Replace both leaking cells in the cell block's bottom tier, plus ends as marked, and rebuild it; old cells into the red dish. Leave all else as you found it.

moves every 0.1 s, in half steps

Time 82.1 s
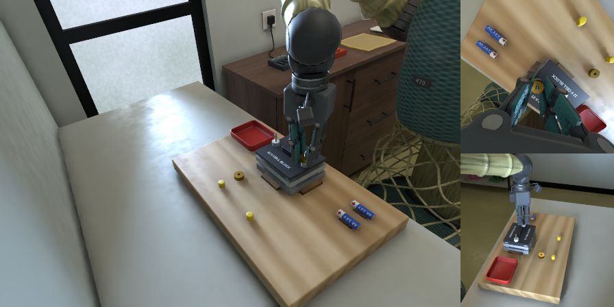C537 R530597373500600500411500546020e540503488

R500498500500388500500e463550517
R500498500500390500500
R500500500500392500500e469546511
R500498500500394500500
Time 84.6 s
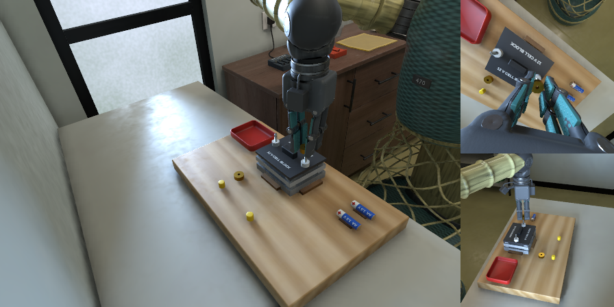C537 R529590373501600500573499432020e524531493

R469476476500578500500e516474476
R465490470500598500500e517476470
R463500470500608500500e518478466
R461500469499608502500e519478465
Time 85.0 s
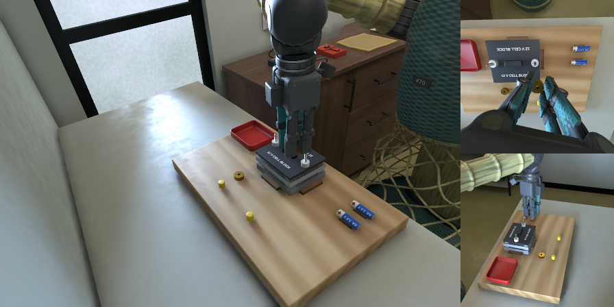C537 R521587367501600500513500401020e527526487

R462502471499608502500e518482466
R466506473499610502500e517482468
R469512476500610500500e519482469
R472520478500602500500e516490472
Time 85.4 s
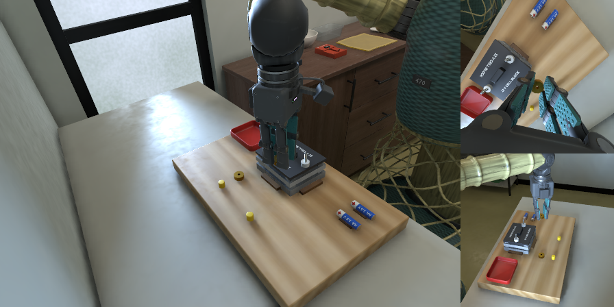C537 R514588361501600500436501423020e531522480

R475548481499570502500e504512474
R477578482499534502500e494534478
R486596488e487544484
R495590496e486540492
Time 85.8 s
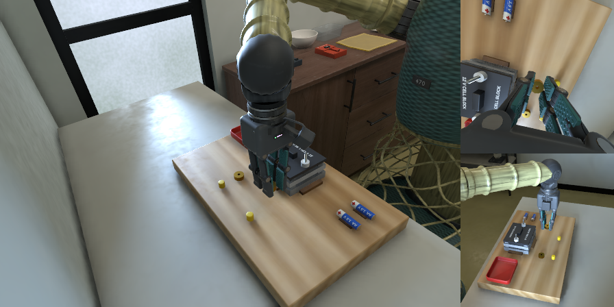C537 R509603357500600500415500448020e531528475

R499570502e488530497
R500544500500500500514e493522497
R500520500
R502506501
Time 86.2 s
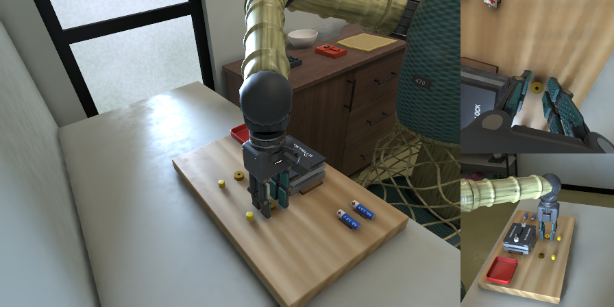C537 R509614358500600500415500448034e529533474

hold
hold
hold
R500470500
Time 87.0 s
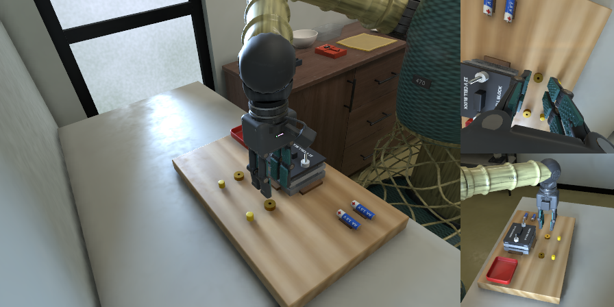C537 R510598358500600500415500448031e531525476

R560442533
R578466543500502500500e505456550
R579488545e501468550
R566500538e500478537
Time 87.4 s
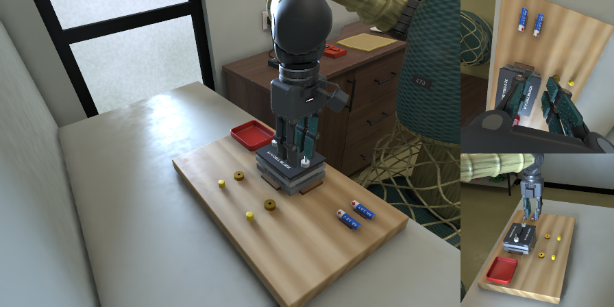C537 R525589367499600500414499449030e533515486

R547500528
R527502513
hold
hold
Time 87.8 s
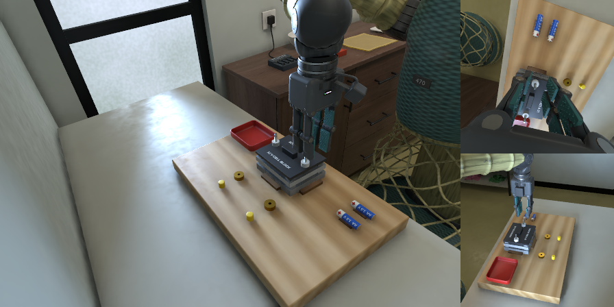C537 R531589370500600500414500449030e533513489

R500500500
R502504501
R502528501
R500552500500498500500
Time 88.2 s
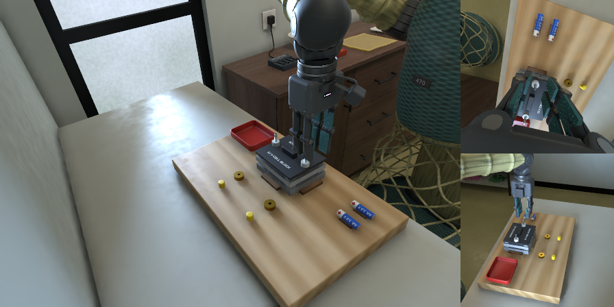C537 R532592370500600500414500449030e533514489

R498552499e487526495
R501538498
R502522501
hold
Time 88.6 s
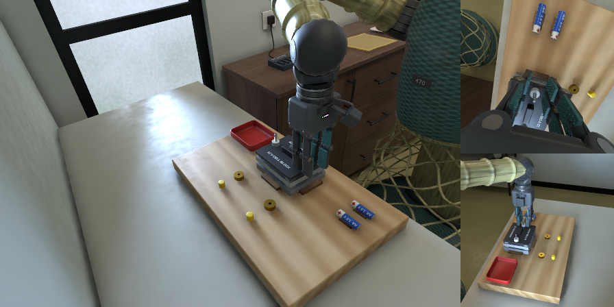C537 R531601370500600500415500448030e531518488

hold
R500498500500500500482
hold
hold
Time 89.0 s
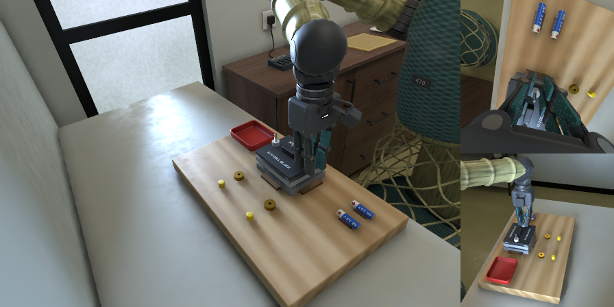C537 R531601370500600500415500448017e531517488

hold
hold
hold
R500486500
R500470500
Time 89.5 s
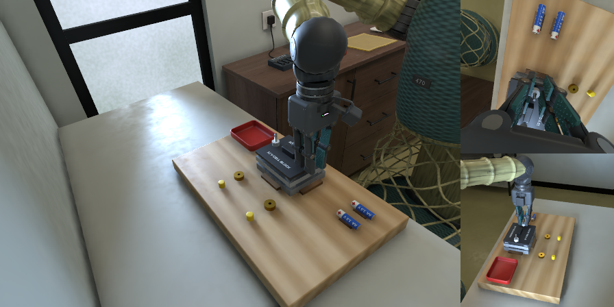C537 R531599370500600500415500448017e531517488

R500456500
R496452498e507486505
R477454493
R451460488
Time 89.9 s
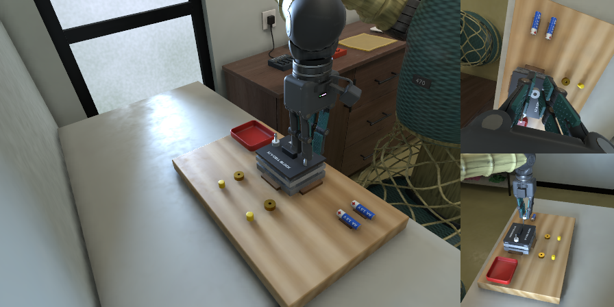C537 R528589369500600500415500448017e533514489

R426476480e498514484
R410494476e494528474
R402504475e492534466
R404506476e496534464
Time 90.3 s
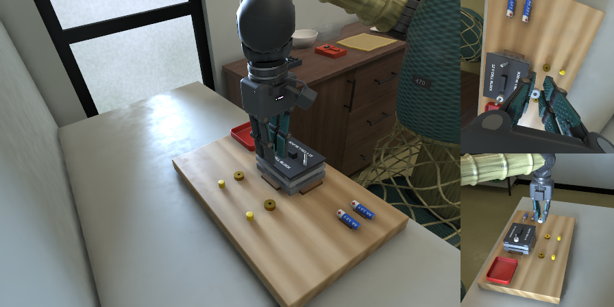C537 R508587365501600500415501448017e532519483

R408516477e494538461
R418536479e494542461
R440566484e490548472
R470588490e485550483
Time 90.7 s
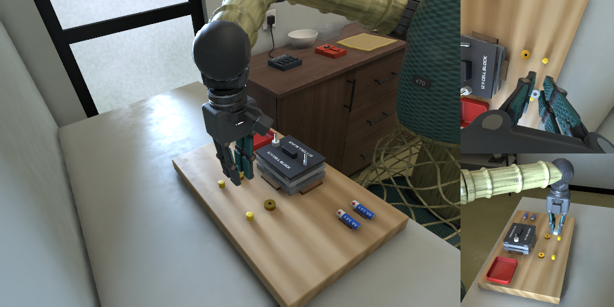C537 R493597361501600500415501448017e530528476

R489590495e485542494
R498582499e487534499
R502560501e491524501
R502540501500500500511e494520500
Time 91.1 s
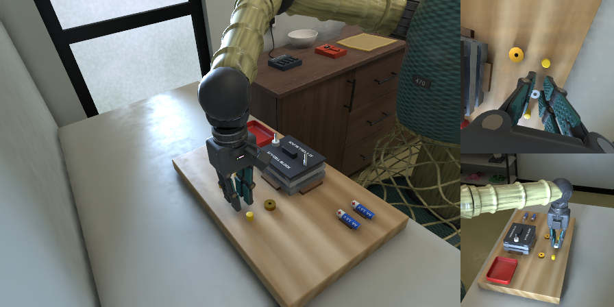C537 R492613361500600500415500448017e527536475

R500518500
hold
hold
hold
hold
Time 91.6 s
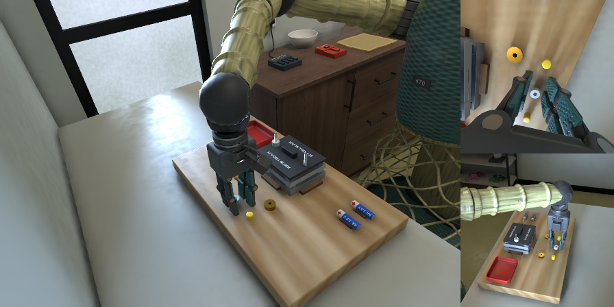C537 R492614361500600500415500448028e527538475

R500468500
R502434501
R507408505e511458509
R514404514500500500503e509456519
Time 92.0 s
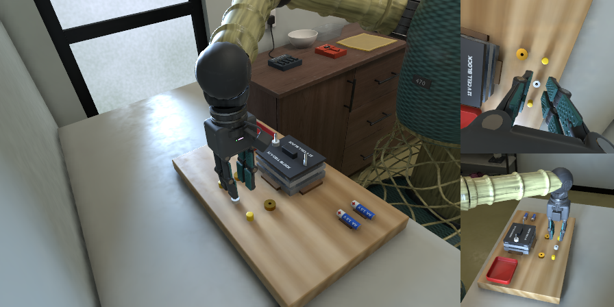C537 R493600361500600500415500448028e529532475

R528420537500500500503
R551446560500500500503
R562472575e492456588
R568490582501500498500e490466593
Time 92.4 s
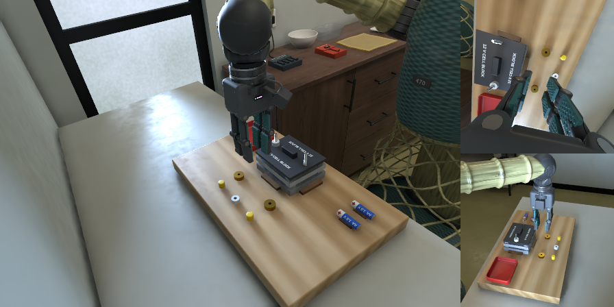C537 R504589375499600499414499448031e529520490

R568500582e493472590
R566502577e499474582
R554500563e501480565
R537502546e501488546
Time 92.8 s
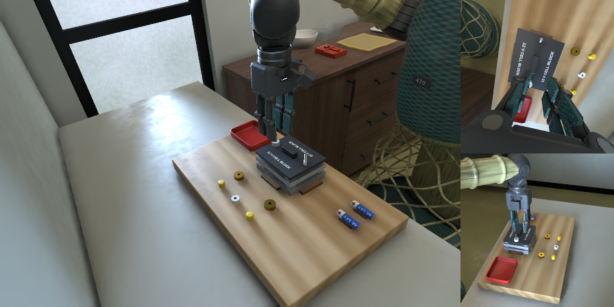C537 R517589390499600499415499448031e529514507

R521502524
R508502508
hold
hold
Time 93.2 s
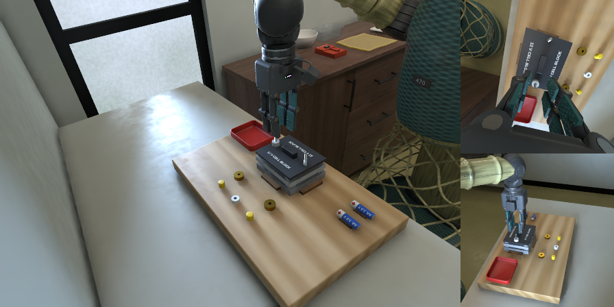C537 R518589392500600500414500448031e529514510

R500530500
R501554498
R501556498e487526495
R501538498
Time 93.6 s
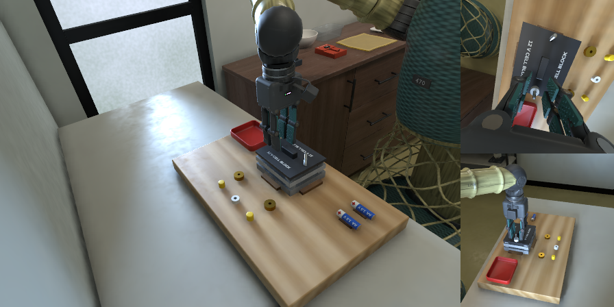C537 R518599391500600500415500448031e527517509

R502520501
hold
hold
R500498500500500500481
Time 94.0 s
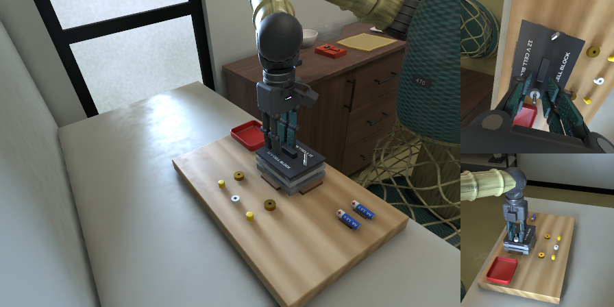C537 R519601391500600500415500448031e527518509

hold
R500500500
hold
hold
R500500500500500500494
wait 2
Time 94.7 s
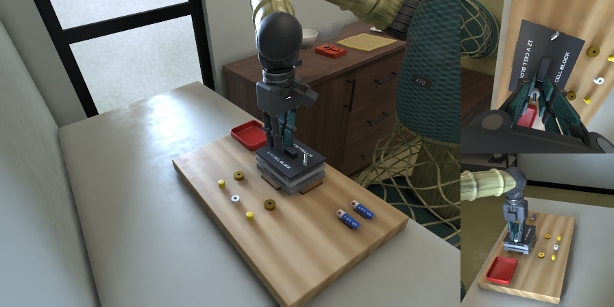C537 R519601392500600500415500448017e527518509

R500486500
R500470500
R502456501
R500452496e508486501
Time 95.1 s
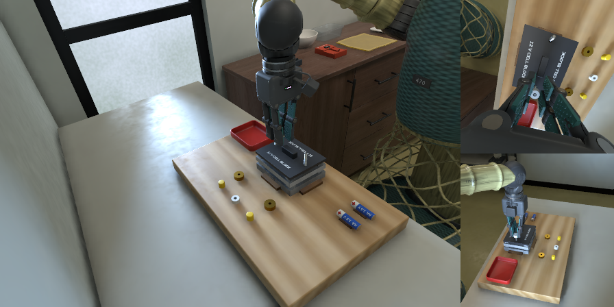C537 R519594392500600500415500448017e528515510

R488454478e507492483
R474460457e506498459
R460478434e505508435
R452496422e503520419
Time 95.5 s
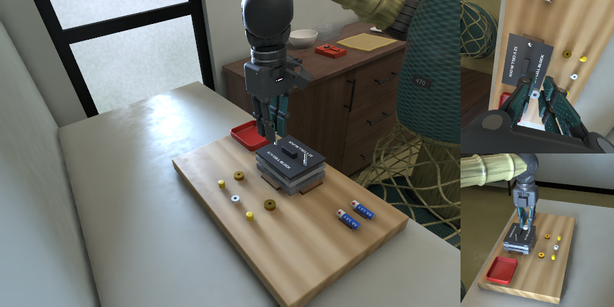C537 R512587381501600500415501448017e529515501

R451518419e502532416
R456538428e501538423
R469566450e494544446
R483588473e489544469
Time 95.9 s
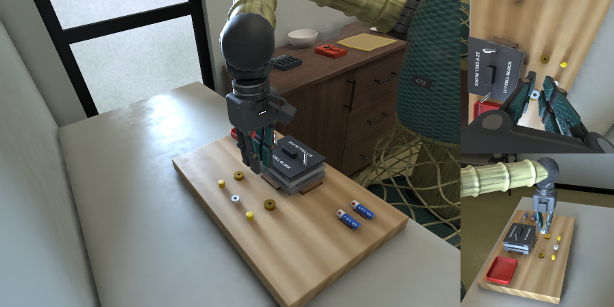C537 R504597368501600501415501448017e529523485

R493592491e486542488
R499582497e487536495
R500560500e490528498
R502540501500500500511
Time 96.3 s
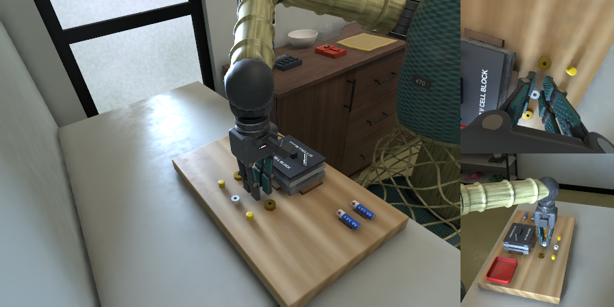C537 R503613367500600500415500448017e526531483

R500518500
hold
hold
R502500501
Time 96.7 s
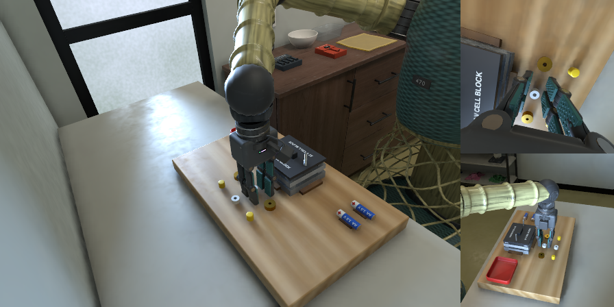C537 R503614367500600500415500448028e526532483

hold
hold
hold
R500468500
R500436500
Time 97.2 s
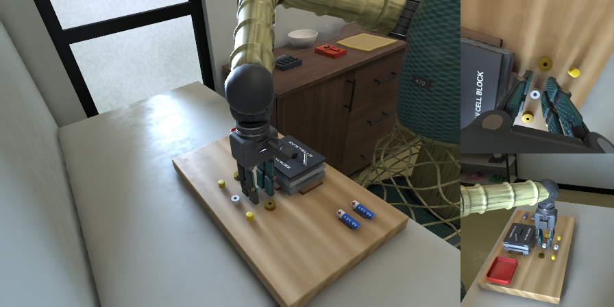C537 R503612367500600500415501448028e526531483

R506412502e511464511
R513408510500500500507e510460517
R530420527e512452535
R553440544e509452551
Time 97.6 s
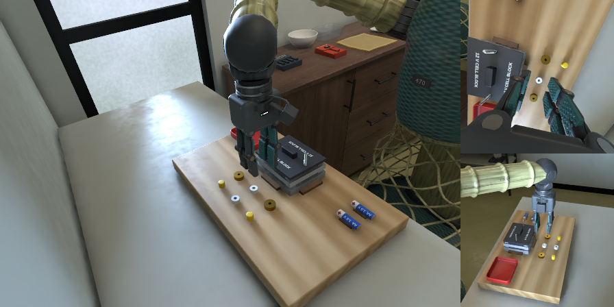C537 R506594370500600500415500448035e529522488

R568466556e505460562
R571486559e502466564
R559500550e500478552
R543502537e500486537
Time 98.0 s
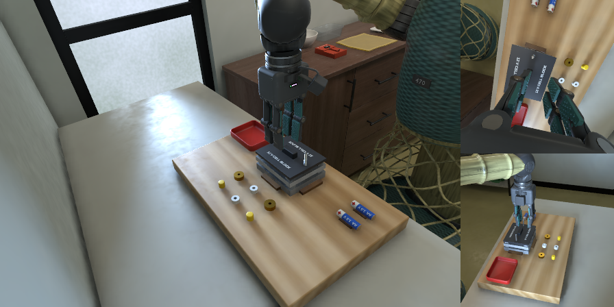C537 R520589382500600500414500448035e530514500

R523502518e501494518
R508500506e500500504
hold
hold
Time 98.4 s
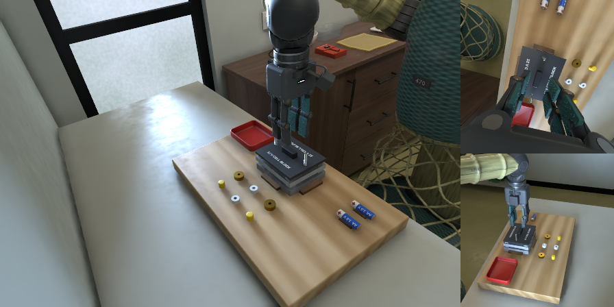C537 R523589384500600500414500448035e530513503

R500528500
R498556499
R498560499e487526495
R500540500e490520498
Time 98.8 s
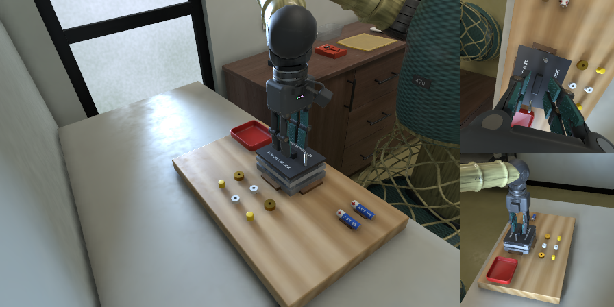C537 R523598384501600500415501448035e528517502

R501520503
hold
hold
R501498498500498500465
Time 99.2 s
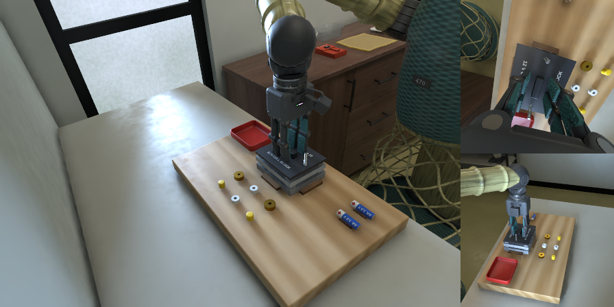C537 R523601384500600500414500448035e528518502

hold
hold
hold
hold
hold
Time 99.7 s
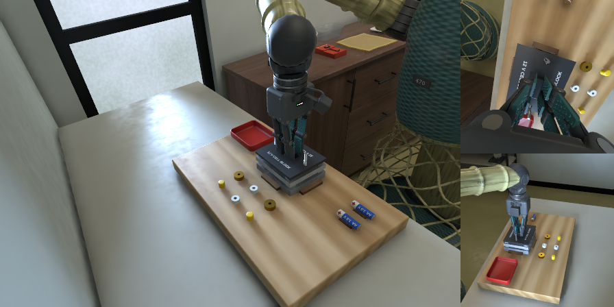C537 R523601384501600500415501447013e528518502

R500482500
R500464500
R500448500e508480506
R497444501e508482508
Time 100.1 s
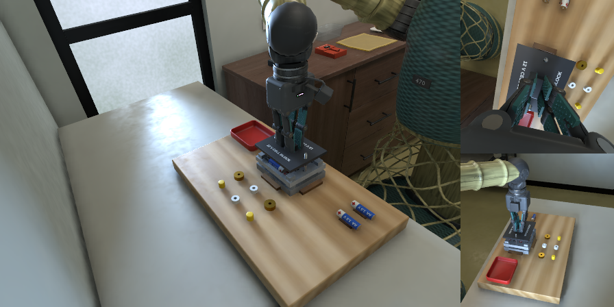C537 R523594384500600500415500447013e529515502

R477444508e507484514
R455450516e503490519
R427468524e495504522
R408490529e488516523
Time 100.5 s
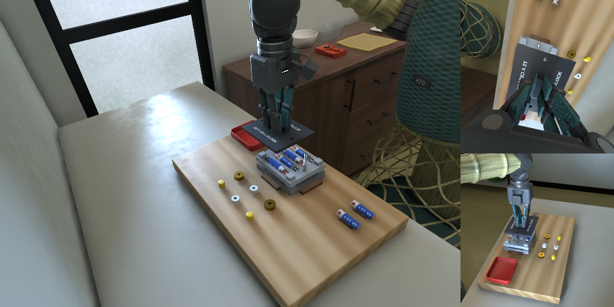C537 R514584387501600500415500447013e529513506

R400502533500502500500e485522520
R402500533e487522516
R403498531e488522513
R403502531e488522508
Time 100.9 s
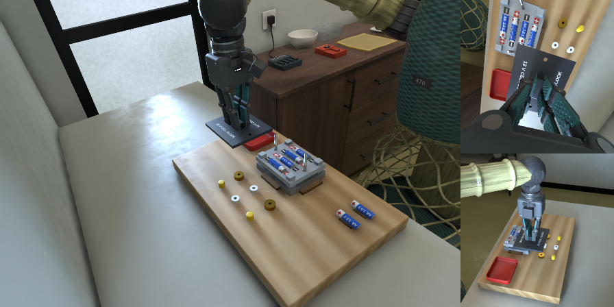C537 R492584394501600500415501448013e526519510

R405516530e487526505
R417536529e486532503
R446566517e484538502
R474586506e482542501
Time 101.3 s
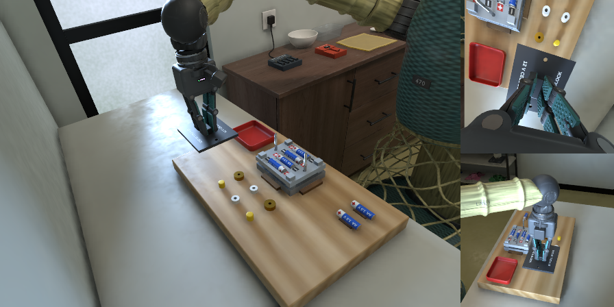C537 R475592400501600500415501448013e523526510

R493594501e484540502
R500584500e487536501
R500562500e491526501
R500542500500500500521e494518500
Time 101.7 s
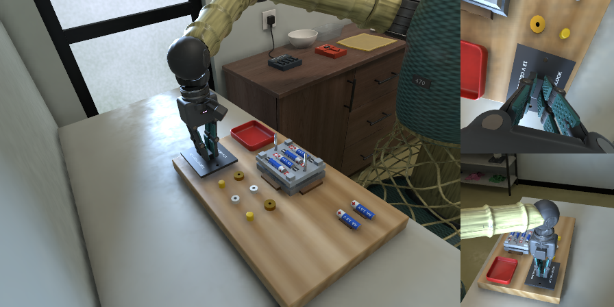C537 R474610401501600500415501448013e520534510

R502520501e497508501
Re499502502
hold
R501498498
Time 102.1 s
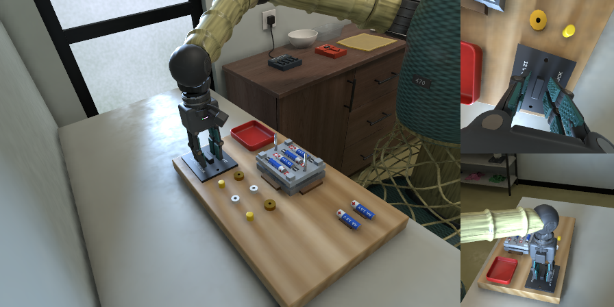C537 R474613401501600500415500448035e520535510

hold
hold
hold
R500470500
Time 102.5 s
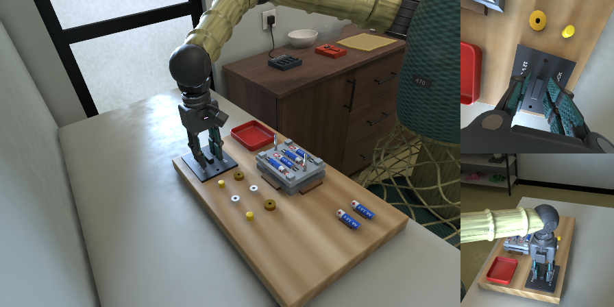C537 R474613401501600500415501448035e520535510

R503438499
R512414496e514462503
R529412492500500500540e514462502
R554432483500500500540e515462500
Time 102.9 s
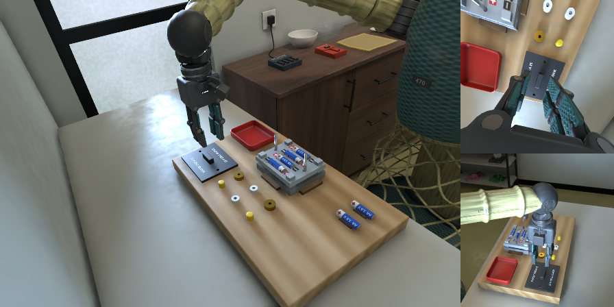C537 R478595400500600500415500448038e522527511

R580460473500500500540e515466495
R594482467500500500540e514470493
R596496466500500500540e512476487
R597500469500500500525e511480485
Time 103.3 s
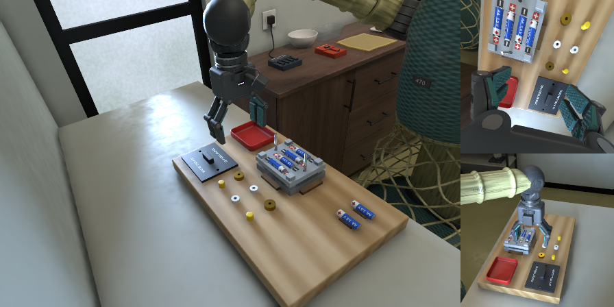C537 R498592393500600500415500448107e526520509

R597500469e512480481
R595498468e514478477
R591500468e512482475
R575502475e509488478
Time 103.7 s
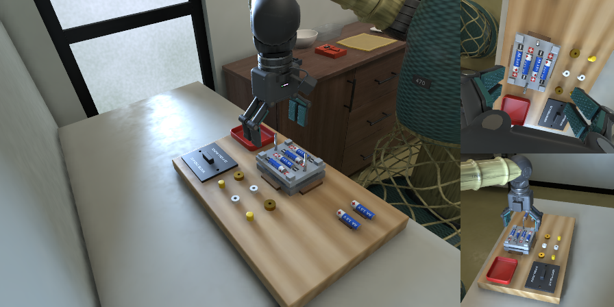C537 R518592386499600500415499448112e528515505

R553500483
R526498494
hold
R500500500
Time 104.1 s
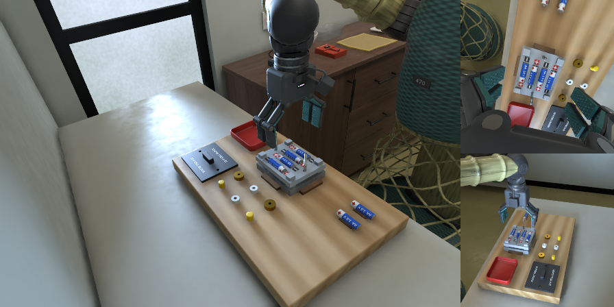C537 R523591384500600500414500448112e530514503

hold
R501504498
R501530498
R500560500e486528492
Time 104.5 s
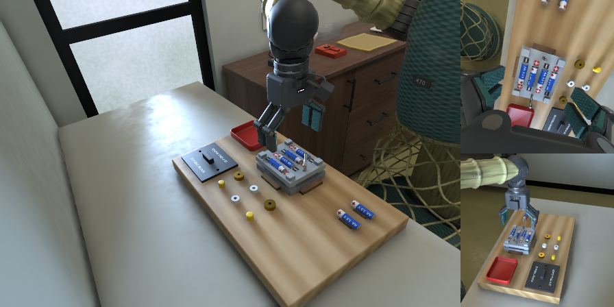C537 R523596384500600500415500448112e529515503

R498576499e484534491
R498574499e485532489
R503556499e489526491
R502540501
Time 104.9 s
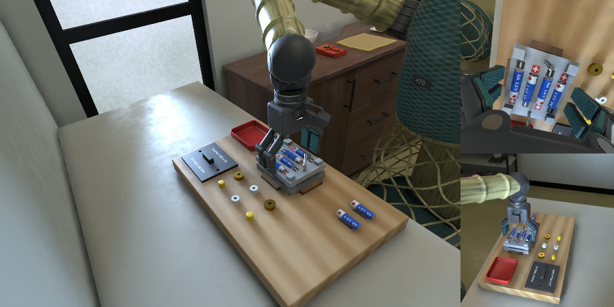C537 R523610384500600500415500448112e526522501

R499522502
hold
hold
R501498498500500500484
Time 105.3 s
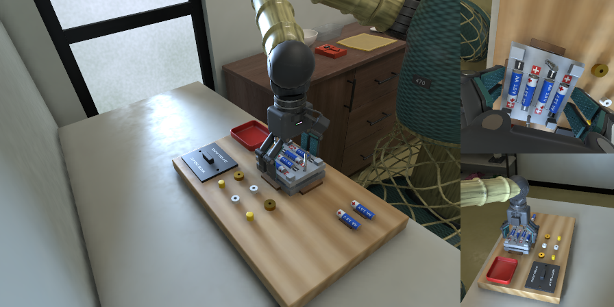C537 R523612384500600500415500448112e526523501

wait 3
R500500500
hold
hold
R500472500
